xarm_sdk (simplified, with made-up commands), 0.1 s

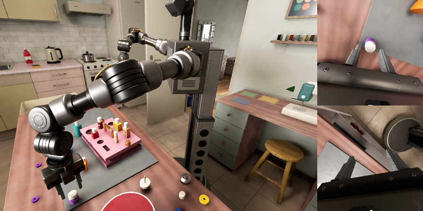R 448 -240 1043, 0 0 -100, -100 0 0, 80. L 530 582 913, 0 0 -100, -74 -68 0, 45. Base. Camera 249 952 1413, -5 -90 -43, -100 5 2
right.set_servo_cartesian([448.0, -239.9, 1042.5, -180.0, 0.1, -89.9])
right.set_gripper_position(618)
left.set_servo_cartesian([529.5, 582.1, 913.0, -179.9, 0.3, -47.4])
left.set_gripper_position(349)
base.move(0.0, 0.0, 0.0)

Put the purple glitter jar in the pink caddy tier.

right.set_servo_cartesian([448.4, -240.0, 1042.6, -180.0, 0.1, -89.9])
left.set_servo_cartesian([530.2, 582.2, 910.2, -179.9, 0.3, -47.5])
